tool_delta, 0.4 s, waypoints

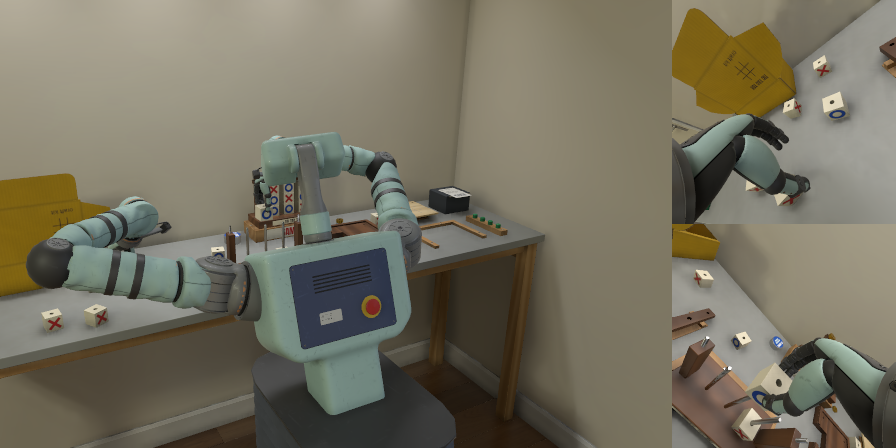R -198 519 1579, 0 100 0, -53 0 85, 33, tips 13 15 105, 17 61 105, 3 61 105. L -521 619 1323, 0 100 -1, 84 -1 -54, 51, tips 13 -8 105, 18 -71 105, 3 -71 105. Base. Camera 1526, 1 34 94, 100 -2 0

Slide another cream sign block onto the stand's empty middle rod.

R501498510500500505486t501512498i500492499m500495499 L424481537500499492501t500500500i500500500m500500500 B500500500
